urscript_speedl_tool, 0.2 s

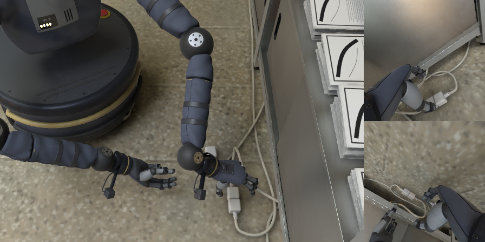R -15 1147 596, 100 -6 2, 6 100 2, 56, tips 15 11 124, 24 82 125, 6 83 125, -10 40 66, -21 39 60. L 179 1138 542, 20 98 -4, -98 20 -2, 79, tips 15 0 125, 24 -94 126, 6 -93 125, -10 -40 66, -21 -39 59. Camera 1273, 1 82 57, 100 -2 0

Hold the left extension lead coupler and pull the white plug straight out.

speedl(in_tool([0.001, 0.036, -0.002, 0.00, 0.00, 0.00]), a=5) # right
rq_move(105) # right
set_thumb([0.000, 0.000, 0.000]) # right
set_index([0.000, 0.000, 0.000]) # right
set_middle([0.000, 0.000, 0.000]) # right
set_ring([0.000, 0.000, 0.000]) # right
set_little([0.000, 0.000, 0.000]) # right
speedl(in_tool([-0.002, 0.007, 0.035, 0.00, 0.00, 0.00]), a=5) # left
rq_move(45) # left
set_thumb([0.000, 0.000, 0.000]) # left
set_index([0.000, 0.000, 0.000]) # left
set_middle([0.000, 0.000, 0.000]) # left
set_ring([0.000, 0.000, 0.000]) # left
set_little([0.000, 0.000, 0.000]) # left
